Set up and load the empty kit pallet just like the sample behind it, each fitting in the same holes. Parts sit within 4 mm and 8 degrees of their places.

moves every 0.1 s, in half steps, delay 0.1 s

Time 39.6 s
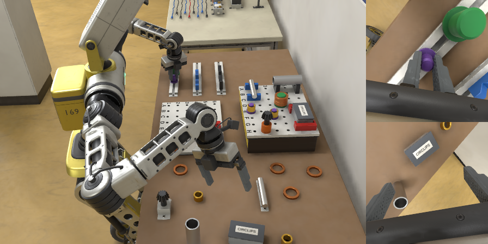C538 R520692423530594483578466447110e445667400 L475739640490598519588500548018e416670658

L504472494
L513468477500498500500
L524470455500496500500
L534476424500494500500e574508500
L541482400500490500500
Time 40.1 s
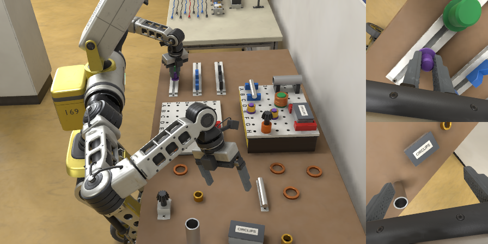C538 R520692423530594483578466447110e445667400 L478732635490598518587500549018e419671658

L536488386500490500500
L524496381498490500500
L512500379500490500500
L501502378500488500500e604512454
L491502374498488500500
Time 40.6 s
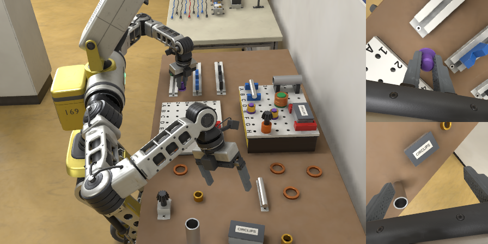C538 R520692423530594483578466447110e445666400 L485730606488598518582500557018e447675652

L481504373498490500500
L467506372498490500500e596514421
L459506370500488500500e595500411
L449508373500488500500e589500399
L446510381498490500500
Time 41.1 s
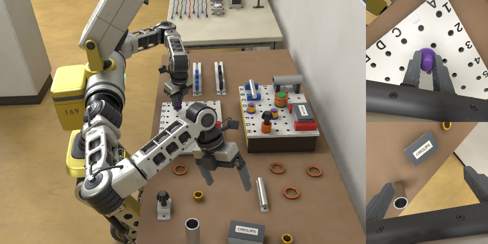C538 R520692423530594483578466447110e445666400 L479731571486598517576500565018e474677633

L453508410498492500500
L469508442
L485506473
L496502492
hold
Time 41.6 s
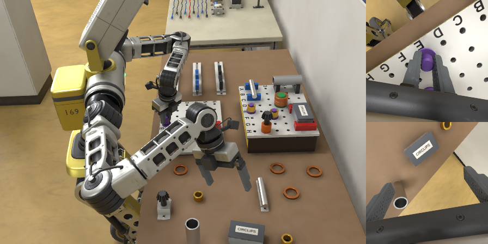C538 R520692423530594483578466447110e445666400 L469733550486598516573500569018e487680613

hold
L500508502
L500516502
L500520502
L502518500
